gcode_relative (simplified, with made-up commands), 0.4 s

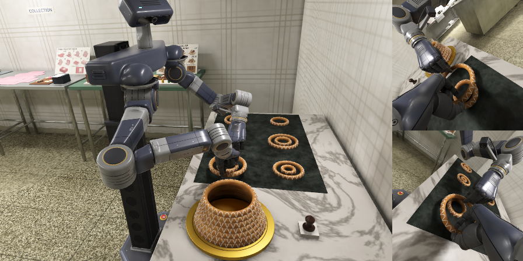R 362 -203 46, 0 0 -100, 14 99 0, 1, tips 15 35 124, 16 60 125, 7 44 66, -10 41 59, -22 41 53. L 381 -70 47, 0 0 -100, 14 99 0, 3, tips 15 -34 124, 16 -58 125, 7 -45 66, -10 -42 58, -22 -41 53. Base. Camera 461 -1017 617, -21 88 -43, 98 21 -5

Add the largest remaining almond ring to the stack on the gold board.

T1 G91 G1 X7.3 Y-63.9 Z62.3 A0.0 B0.0 C0.0 S0.0
T2 G91 G1 X7.7 Y-62.5 Z62.9 A0.0 B0.0 C0.0 S0.2
